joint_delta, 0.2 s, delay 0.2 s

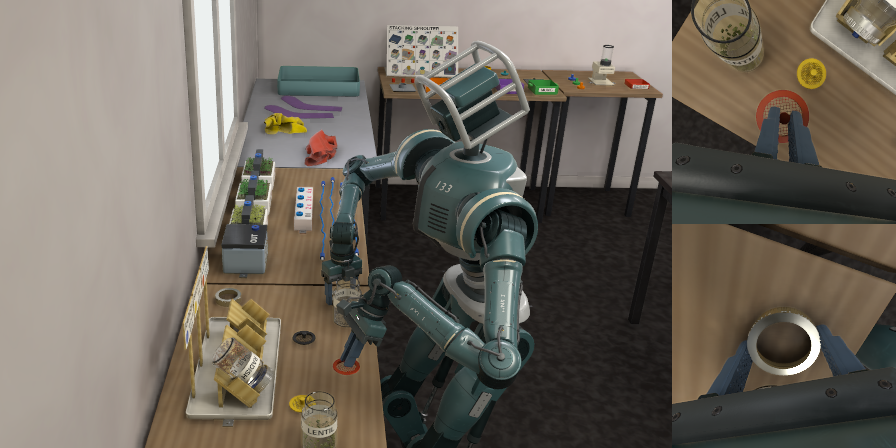R joints 36 61 -75 127 -130 79 142, 281 -229 15, -1 0 -100, -97 -25 1, 72. L joints 25 51 -33 132 40 -99 -124, 406 244 148, 39 4 -92, 10 -100 0, 12. Torso joints 428. Base. Camera 848 1614 1193, -25 -86 -44, -96 27 2

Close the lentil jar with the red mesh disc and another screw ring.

R500501500499501499499490 L518570592419586518467498 T499 B500500500
